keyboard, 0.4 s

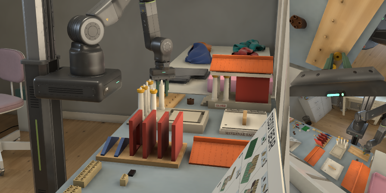R 77 494 1838, 0 100 0, -97 0 -25, 26. Base. Camera 521, 0 27 96, 100 1 0

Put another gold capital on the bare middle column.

> d1 r46 s20 x26
